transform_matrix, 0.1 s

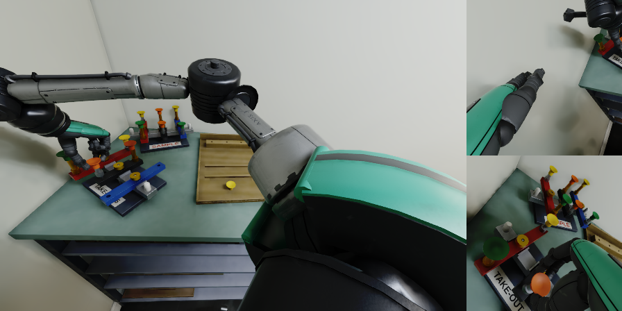R 594 -145 1004, -2 6 -100, 47 -88 -6, 26, tips 15 25 124, 24 65 126, 6 66 126, -10 43 56, -22 42 51. L 392 126 1190, 0 1 -100, -100 0 0, 29, tips 55 -104 74, 27 -143 97, 4 -154 102, -18 -145 97, -39 -120 89. Base. Head -55 31. Camera 110 -74 1305, 41 -70 -58, -81 -57 11
right matrix: 0.880 0.474 -0.017 0.594 0.474 -0.878 0.059 -0.145 0.013 -0.060 -0.998 1.004; gripper: 0.026; thumb: 0.015 0.025 0.124; index: 0.024 0.065 0.126; middle: 0.006 0.066 0.126; ring: -0.010 0.043 0.056; little: -0.022 0.042 0.051
left matrix: 0.004 -1.000 0.002 0.392 -1.000 -0.003 0.010 0.126 -0.009 -0.002 -1.000 1.190; gripper: 0.029; thumb: 0.055 -0.104 0.074; index: 0.027 -0.143 0.097; middle: 0.004 -0.154 0.102; ring: -0.018 -0.145 0.097; little: -0.039 -0.120 0.089
base: 0.000 0.000 0.000
head: -0.961 0.550

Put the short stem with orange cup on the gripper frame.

right matrix: 0.880 0.474 -0.016 0.594 0.474 -0.879 0.058 -0.146 0.014 -0.059 -0.998 0.998; gripper: 0.011; thumb: 0.016 0.036 0.122; index: 0.023 0.059 0.124; middle: 0.006 0.062 0.124; ring: -0.010 0.042 0.056; little: -0.021 0.041 0.052
left matrix: 0.003 -1.000 0.002 0.392 -1.000 -0.003 0.009 0.125 -0.009 -0.002 -1.000 1.190; index: 0.027 -0.143 0.098; middle: 0.004 -0.153 0.103; little: -0.040 -0.123 0.085
